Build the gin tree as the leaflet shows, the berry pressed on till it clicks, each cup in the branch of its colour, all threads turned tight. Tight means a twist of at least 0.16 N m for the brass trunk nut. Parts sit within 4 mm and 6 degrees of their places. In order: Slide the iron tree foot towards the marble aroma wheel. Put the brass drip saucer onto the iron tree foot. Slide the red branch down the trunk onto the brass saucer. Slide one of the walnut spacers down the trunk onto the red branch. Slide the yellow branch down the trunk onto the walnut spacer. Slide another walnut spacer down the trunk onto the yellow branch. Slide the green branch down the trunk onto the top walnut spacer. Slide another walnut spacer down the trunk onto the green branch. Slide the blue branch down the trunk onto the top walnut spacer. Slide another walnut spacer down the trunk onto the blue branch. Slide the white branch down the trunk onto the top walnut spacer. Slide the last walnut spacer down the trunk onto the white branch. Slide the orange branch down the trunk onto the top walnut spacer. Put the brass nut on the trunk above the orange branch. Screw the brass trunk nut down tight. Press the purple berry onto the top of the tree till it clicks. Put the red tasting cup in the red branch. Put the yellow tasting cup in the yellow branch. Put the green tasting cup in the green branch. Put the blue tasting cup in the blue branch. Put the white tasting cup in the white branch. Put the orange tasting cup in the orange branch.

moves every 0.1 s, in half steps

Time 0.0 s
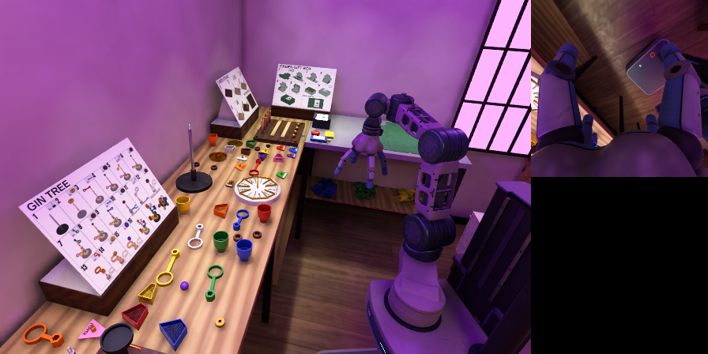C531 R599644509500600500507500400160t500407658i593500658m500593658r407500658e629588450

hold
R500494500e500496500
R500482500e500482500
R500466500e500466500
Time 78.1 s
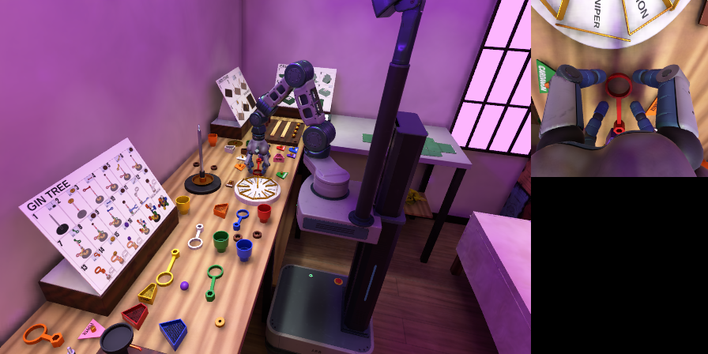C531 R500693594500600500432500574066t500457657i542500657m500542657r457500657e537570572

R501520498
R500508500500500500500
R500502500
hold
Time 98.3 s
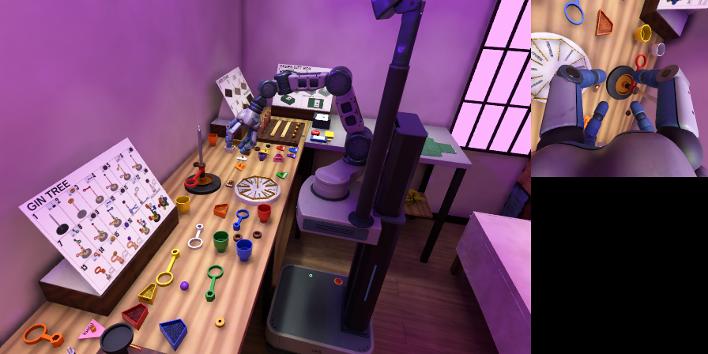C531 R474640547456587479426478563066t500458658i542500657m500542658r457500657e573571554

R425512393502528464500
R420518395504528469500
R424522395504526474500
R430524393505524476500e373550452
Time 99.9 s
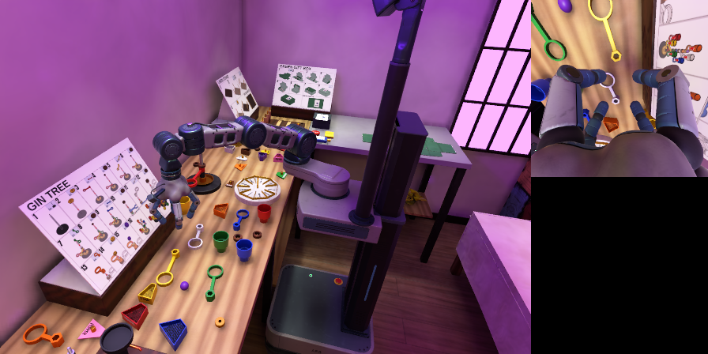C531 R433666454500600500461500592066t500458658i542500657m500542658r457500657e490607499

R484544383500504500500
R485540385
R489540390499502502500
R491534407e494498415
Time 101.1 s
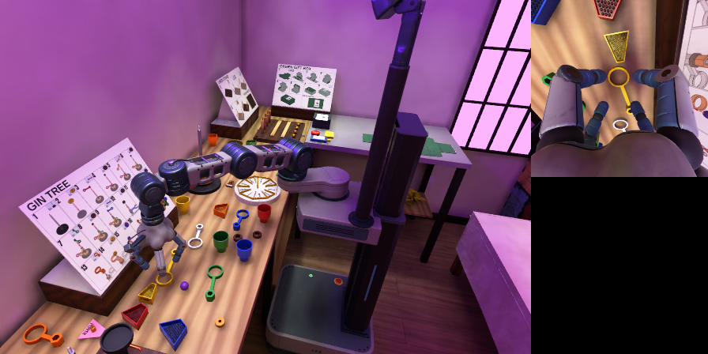C531 R429679421500600500464500593066t500458658i542500657m500542658r457500657e484615468

R501544503
R501558503
R502562501
R500552500
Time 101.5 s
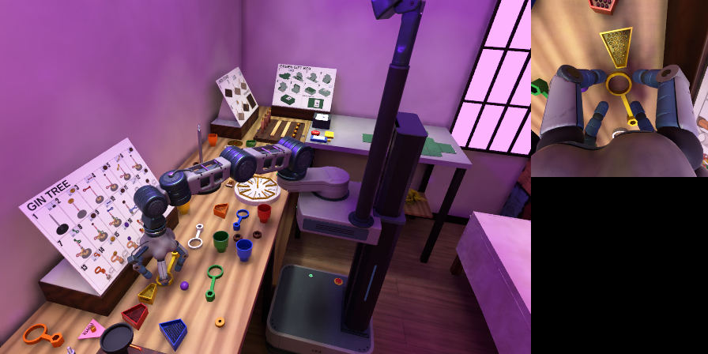C531 R429690421500600500464500593066t500458658i542500657m500542658r457500657e484619469

R500536500
R499520502
R500510500
hold
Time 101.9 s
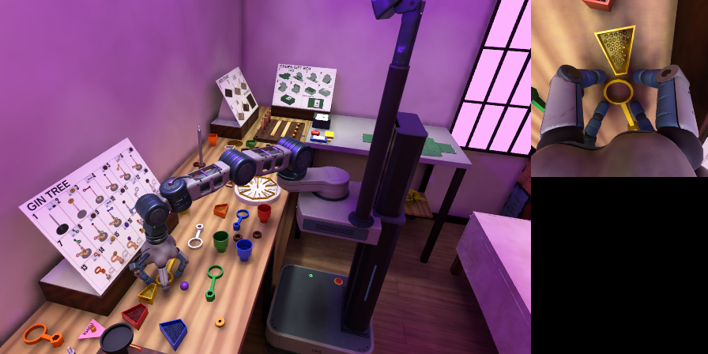C531 R429695421500600500464500593065t500458658i542500657m500542658r457500657e483621469

hold
Rt500506500i494500500m500494500r505500500
Rt500511500i488500500m500488500r511500500
Rt500511500r511500500
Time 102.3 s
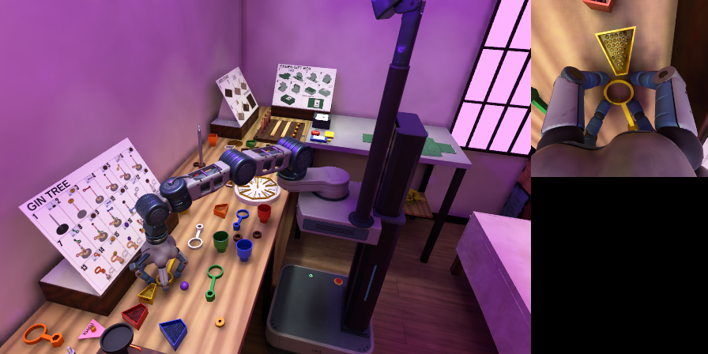C531 R429695421500600500464500593056t500463658i538500658m500538658r461500657e483621469

Rt500509497i486500496m500485496r514500496
Rt500517492i474500488m500473487r527500488
R502502501t500522489i468500483m500466482r533500483
R502498501r533500483
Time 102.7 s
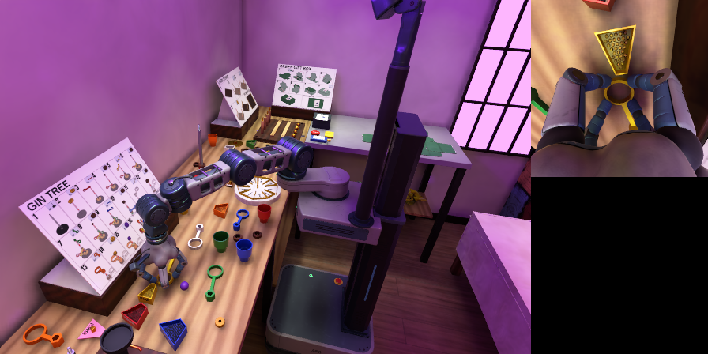C531 R429696421500600500464500593045t500468656i531500657m500532657r467500657e483621469

R500488500t500522490i467500482m500466481r534500482
R499472502m500465481
R502446512500496500500
R504426528500492500500e505462530
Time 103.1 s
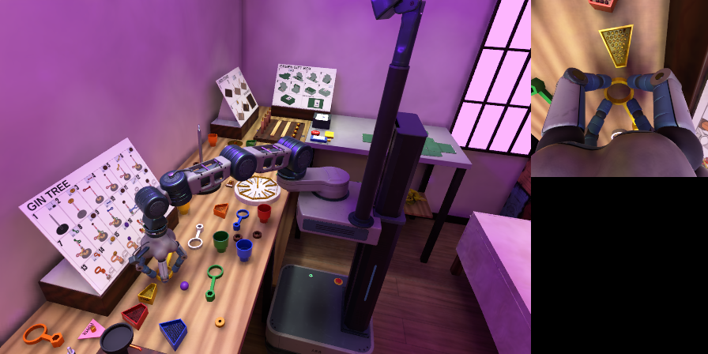C531 R430688423500600500462500592044t500469656i530500656m500532657r467500657e484618470

R510424560501486498500
R513434590501480498500
R515440606501476498500
R517440606501476498500
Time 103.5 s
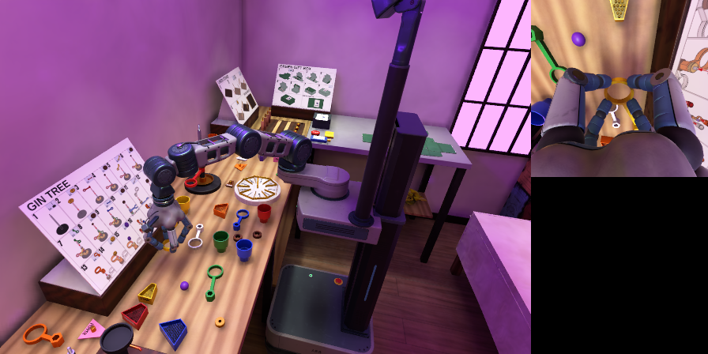C531 R432674441500600500449500586044t500469656i530500656m500532657r467500657e487606485

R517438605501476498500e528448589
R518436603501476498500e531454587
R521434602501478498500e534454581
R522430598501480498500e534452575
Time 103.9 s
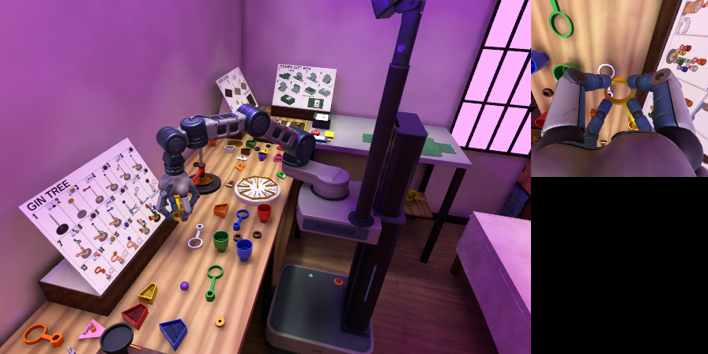C531 R437660463499600500435500576044t500469656i530500656m500532657r467500657e494595504

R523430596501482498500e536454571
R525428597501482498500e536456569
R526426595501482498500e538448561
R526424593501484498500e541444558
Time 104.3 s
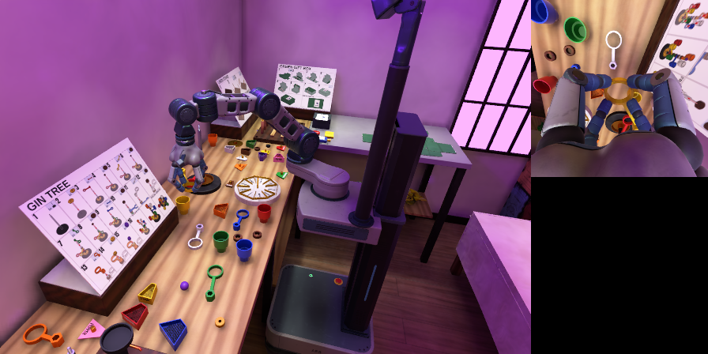C531 R441647480499600500427500568044t500469656i530500656m500532657r467500657e502585519

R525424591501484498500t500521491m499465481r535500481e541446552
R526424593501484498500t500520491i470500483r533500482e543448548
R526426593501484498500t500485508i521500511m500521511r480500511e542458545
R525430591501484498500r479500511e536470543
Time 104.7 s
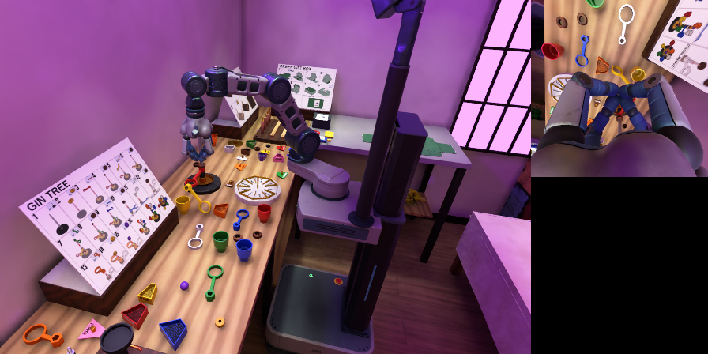C531 R447629502499600500418500557017t500480653i515500651m500516651r485500651e512574530

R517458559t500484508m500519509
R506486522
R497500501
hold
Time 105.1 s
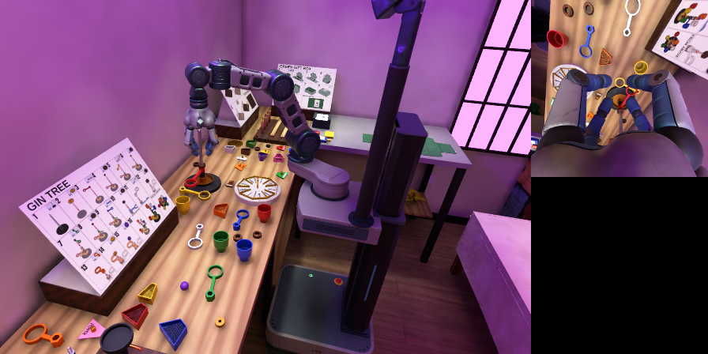C531 R449625507500600500417500555042t500469658i530500657m500530657r470500657e515572534

hold
hold
hold
R499516508500492500500t500492500i509500500m500509500r491500500
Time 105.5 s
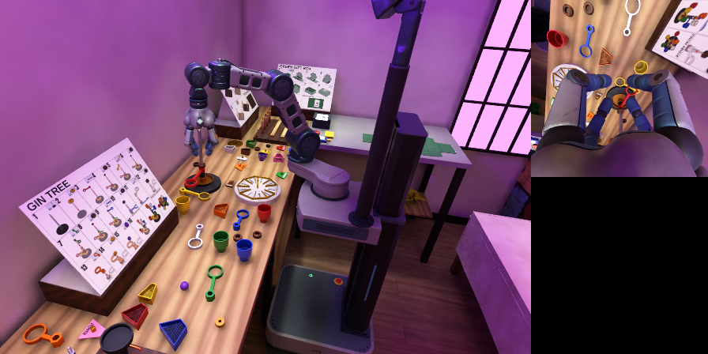C531 R449625507500600500416500555042t500469658i530500657m500530657r470500657e515572534

R496534520500480500500t500488500i513500500m500512500r488500500
R491562537500462500500i511500500e504500517
R488588549500448500500
R486604555500440500500
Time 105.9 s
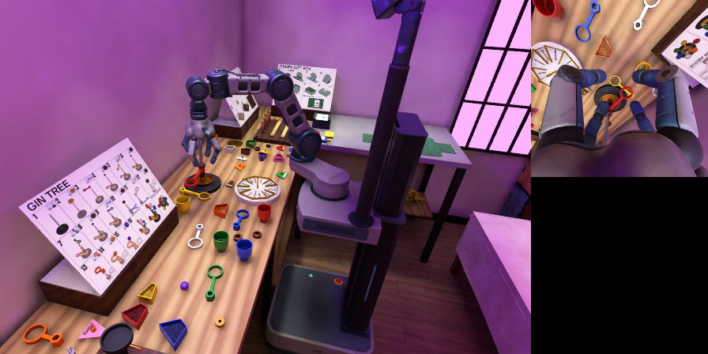C531 R447641515501600500404500527065t500458658i542500658m500542657r458500657e515573537

R486608559500438500500
R486608561500438500500
R486608561499438502500
R486606559499438502500
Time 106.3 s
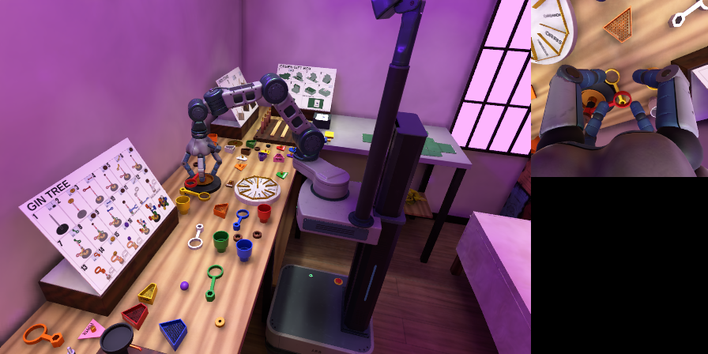C531 R444664528501600500402501481066t500457658i542500658m500542657r458500657e512577542

R488598556499442502500
R489574541501456503500
R493548527502472501500
R499524513502488501500
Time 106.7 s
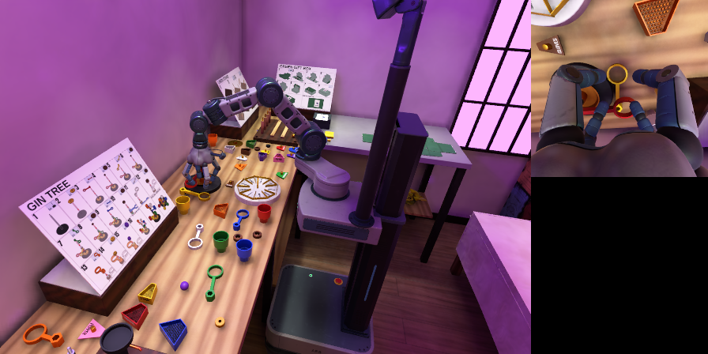C531 R441676535498600500412498453064t500457658i542500658m500540655r458500657e507582545

Rm500503502
hold
R503518508m500504504
Rm500505504
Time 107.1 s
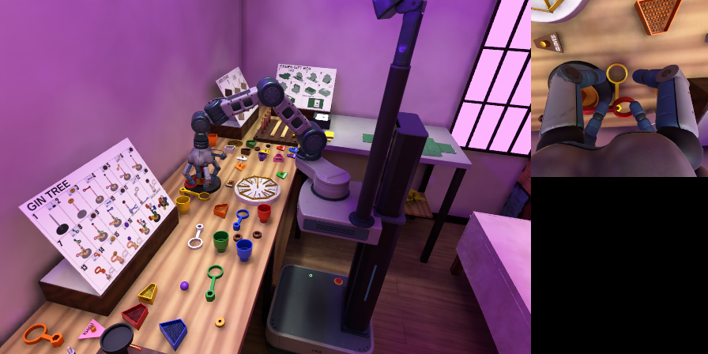C531 R441676535497600499412497453064t500457658i542500658m500540655r458500657e508582546

R503524508
R502538510502504490500m500506504
R504560510503504488500
R505590513504506484500m500508505e461544495
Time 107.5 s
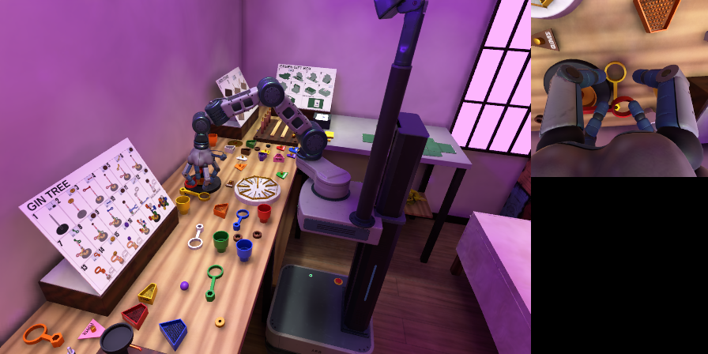C531 R440677534494600498412494452060t500457658i542500658m500536654r458500657e508582546

R510614517508508482500m500512507e450556490
R493506501501500498500m500515510
R493506501m500517510
Rm500518508
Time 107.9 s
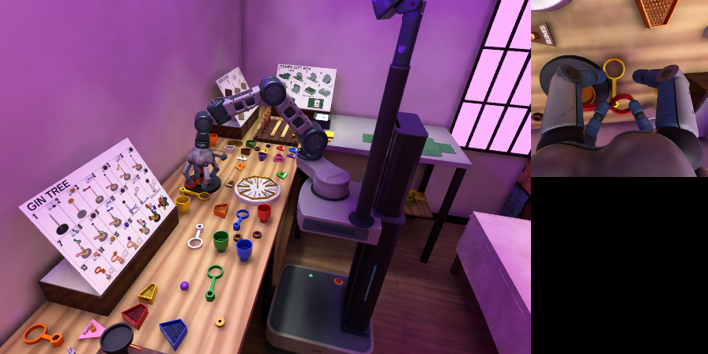C531 R439676535490599496413489451062t500457658i542500658m500538658r459500657e511581547

Rm500516505r498500501
R496516498
R496516498m500518504
R496508498m500518503
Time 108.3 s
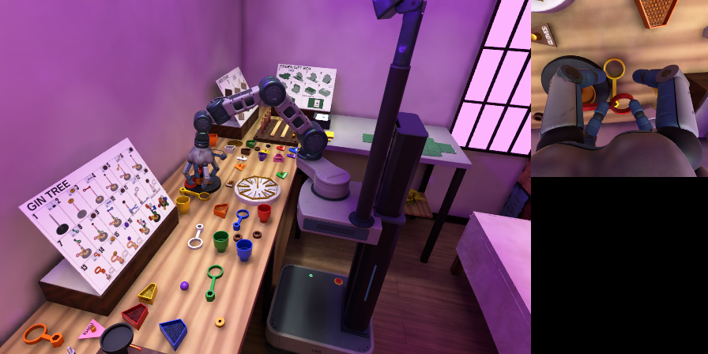C531 R439675535491600496413490452063t500457658i542500658m500540659r458500657e510581547

R497498497m500519502r498500500
R497484497
R498472499m500506499
R500468500m500491497
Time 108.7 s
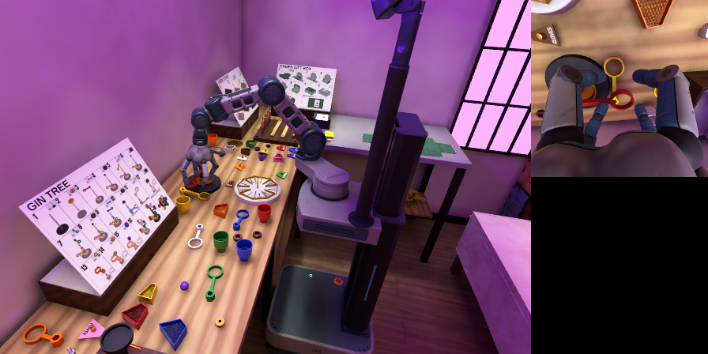C531 R439672534493600497413493452079t500457658i542500658m500556661r457500657e510581546

R501476503m500487497r501500500
R500488500m500489497r501500500
R500496500m500494498
Rm500497499
hold
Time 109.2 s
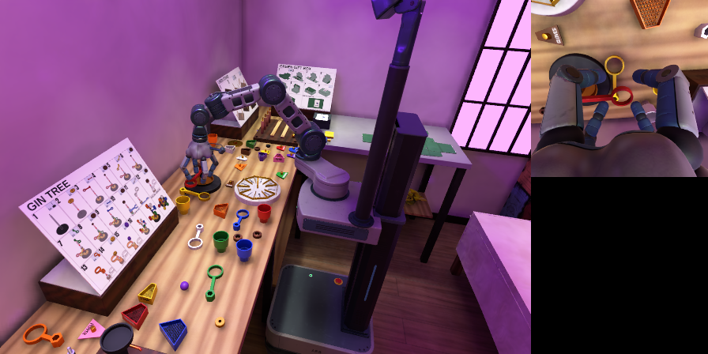C531 R439669535494600497413493452067t500457658i542500658m500543657r457500657e510580546

Rt500499500i501500500m500501500r499500500
R506498496498498499500t500487500i513500500m500512500r487500500
R515492489494496498500m500513500
R535500484486490492500i511500500
R555518482477484488500
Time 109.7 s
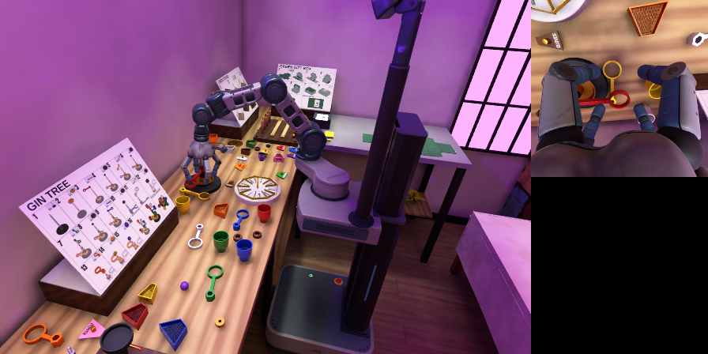C531 R443668532496600493414493449090t500445658i553500658m500554658r446500657e512579548

R558544485469478485500
R550566490463474485500
R528566490466476488500
R508548486475482492500
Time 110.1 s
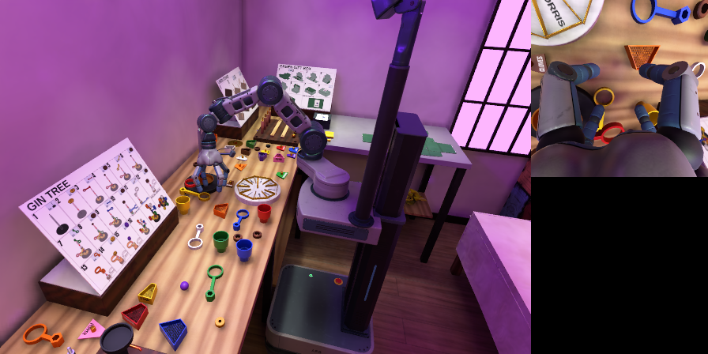C531 R453680529509595471423488437092t500444658i555500658m500556657r445500657e508584555

R499526487484490496500
hold
hold
R500502500
